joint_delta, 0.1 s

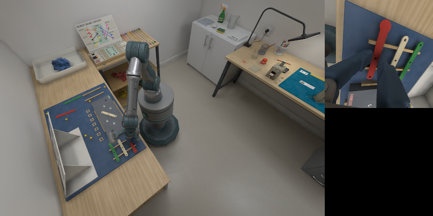R joints -43 16 121 -22 32 151, 418 298 867, 29 0 -96, 96 0 29, 17. Torso joints 48. Base. Camera 399 710 1778, -31 -47 -83, -82 58 -2

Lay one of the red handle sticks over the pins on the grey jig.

R505488498511511479493 B500500500
